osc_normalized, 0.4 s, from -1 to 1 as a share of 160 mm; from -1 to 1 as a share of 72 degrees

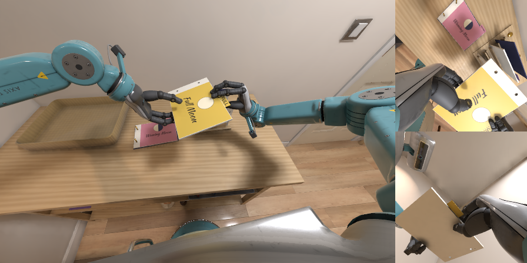R 463 -134 295, 11 99 9, 1 -9 100, 0, tips 16 39 124, 23 53 125, 4 54 126. L 454 -12 278, 6 -96 -29, 5 -28 96, 35, tips 15 -22 124, 21 -72 125, 4 -72 125. Base. Head -11 52. Camera 146 -15 546, 61 -12 -79, -20 -98 0

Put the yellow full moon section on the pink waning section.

[0.000, 0.000, 0.000, 0.000, 0.000, 0.000, 1.00, 0.000, 0.000, 0.000, 0.000, 0.000, 0.000, 0.000, 0.000, 0.000, 0.000, 0.000, 0.000, 0.000, 0.000, 0.000, 0.55, 0.009, -0.088, -0.003, 0.000, 0.038, 0.006, 0.000, 0.007, 0.000, 0.000, 0.000, 0.000, 0.000, 0.000]
